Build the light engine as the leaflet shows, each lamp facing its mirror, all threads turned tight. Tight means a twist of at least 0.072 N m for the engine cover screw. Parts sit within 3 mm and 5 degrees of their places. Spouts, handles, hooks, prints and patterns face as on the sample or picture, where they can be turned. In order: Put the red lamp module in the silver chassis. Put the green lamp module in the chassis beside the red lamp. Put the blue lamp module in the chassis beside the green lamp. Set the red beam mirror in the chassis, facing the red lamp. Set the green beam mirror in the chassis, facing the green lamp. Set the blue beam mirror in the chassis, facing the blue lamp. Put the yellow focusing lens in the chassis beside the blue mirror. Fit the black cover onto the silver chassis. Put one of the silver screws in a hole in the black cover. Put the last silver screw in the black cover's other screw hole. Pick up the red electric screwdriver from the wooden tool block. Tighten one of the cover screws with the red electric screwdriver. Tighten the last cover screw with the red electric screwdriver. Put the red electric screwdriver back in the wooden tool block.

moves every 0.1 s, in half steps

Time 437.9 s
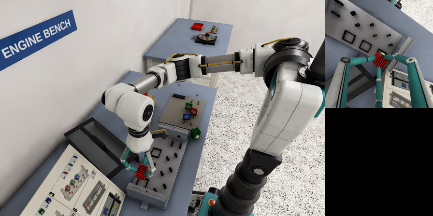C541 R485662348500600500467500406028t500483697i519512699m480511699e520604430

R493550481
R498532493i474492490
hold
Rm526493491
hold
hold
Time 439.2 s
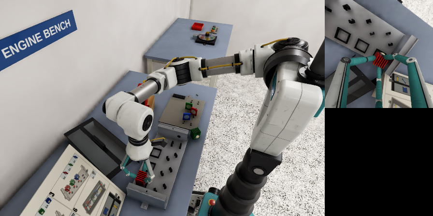C541 R485668347500600500467500406029t500483698i519512699m481511699e521607428

R500498500498500499500
R501500504492500498500
R502504509485500496500
R501508511480500497500m526494491
R502510507
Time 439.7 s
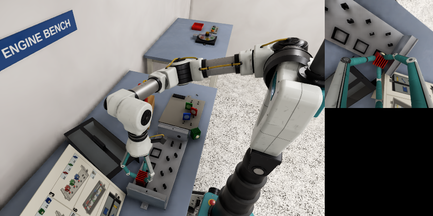C541 R485669348501600492467492406029t500483698i519512699m481512699e523610432

R501512502
R503514497498500499500t500505498
R501514496
R501512498
R501508498t500505499m527494491
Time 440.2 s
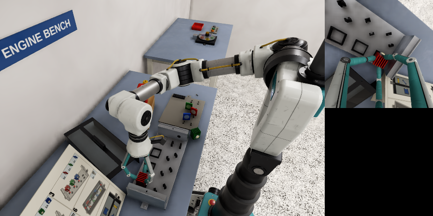C541 R485672348502599490467491406029t500483698i519512699m481512699e524613434

R501504498i473494490
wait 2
R501498498t500503499i483496495m516496495
Rt500501500i497499500m503499500
R501496498t500499500i501500500m499500500
Rt500498500i501501500m499501500
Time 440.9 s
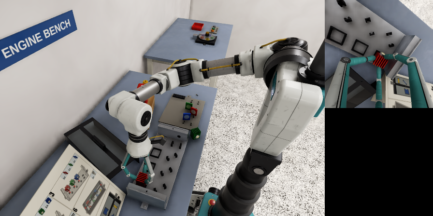C541 R485672348502599490467491406032t500481698i521512699m479512699e524613434

Rt500497500i501501500m499501500
Rt500497500i501501500m499501500
Rt500492501i505503500m495503500
Rt500492501i505503500
Rt500493501i503502500
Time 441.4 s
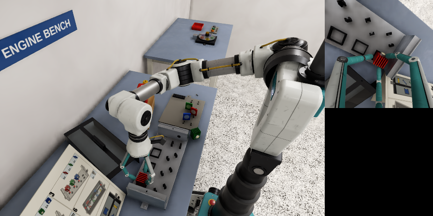C541 R485672348502599490467491406046t500472699i526516699m474515699e524613434

Rm499500500
R504480499
R507454504
R528440526501494502500
R557446557501484504500
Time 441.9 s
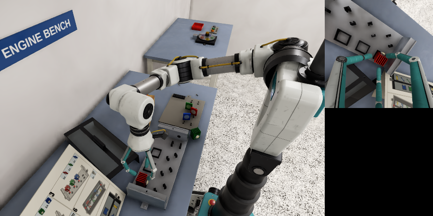C541 R487666351501599490469491405048t500470699i526516699m473515699e524610436

R583464585502474507500
R595478599504468509500
R600486604504464509500
R601492602506462510500
R601496602506460508500
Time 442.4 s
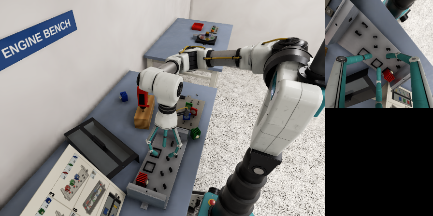C541 R507662372495600492493491401048t500470699i526516699m473515699e535609458

R601498602506460508500
R601498602506460508500
R601498602506462508500
R599498600508462508500
R598500597508464508500
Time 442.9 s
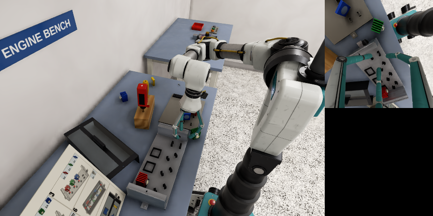C541 R528661394490599494522496403048t500470699i526516699m473515699e555606481

R590504589507468506500
R578506579505476505500
R562510562503484503500
R546512546e593482540
R528510526
